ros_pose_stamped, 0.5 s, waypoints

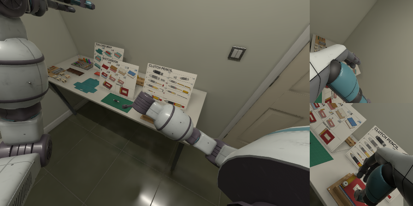R 604 -178 170, 14 -11 -98, 88 -43 17, 30, tips 21 32 153, 34 83 154, 9 83 155. L 717 18 692, 47 -83 -30, -86 -51 4, 119, tips 21 14 152, 30 -130 154, 6 -130 154. Base. Head -22 46. Camera 103 -30 749, 64 -26 -72, -38 -93 0
right_pose: {position: {x: 0.6042, y: -0.1778, z: 0.1697}, orientation: {x: 0.846, y: 0.526, z: 0.028, w: 0.085}}
right_gripper: {position: 0.0302}
right_thumb: {thumb_x: 0.0214, thumb_y: 0.0324, thumb_z: 0.1530}
right_index: {index_x: 0.0340, index_y: 0.0830, index_z: 0.1541}
right_middle: {middle_x: 0.0088, middle_y: 0.0831, middle_z: 0.1546}
left_pose: {position: {x: 0.7167, y: 0.0183, z: 0.6917}, orientation: {x: 0.707, y: -0.390, z: 0.504, w: 0.307}}
left_gripper: {position: 0.1190}
left_thumb: {thumb_x: 0.0214, thumb_y: 0.0135, thumb_z: 0.1519}
left_index: {index_x: 0.0299, index_y: -0.1296, index_z: 0.1536}
left_middle: {middle_x: 0.0058, middle_y: -0.1301, middle_z: 0.1545}
base: {forward: 0.0000, left: 0.0000, turn_left: 0.000}
head: {pan: -0.386, tilt: 0.803}

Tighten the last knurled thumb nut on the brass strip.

right_pose: {position: {x: 0.5946, y: -0.1702, z: 0.1736}, orientation: {x: 0.882, y: 0.460, z: 0.023, w: 0.103}}
right_gripper: {position: 0.0301}
right_thumb: {thumb_x: 0.0216, thumb_y: 0.0322, thumb_z: 0.1532}
right_index: {index_x: 0.0340, index_y: 0.0834, index_z: 0.1541}
right_middle: {middle_x: 0.0088, middle_y: 0.0830, middle_z: 0.1546}
left_pose: {position: {x: 0.7167, y: 0.0182, z: 0.6916}, orientation: {x: 0.707, y: -0.390, z: 0.504, w: 0.307}}
head: {pan: -0.388, tilt: 0.803}
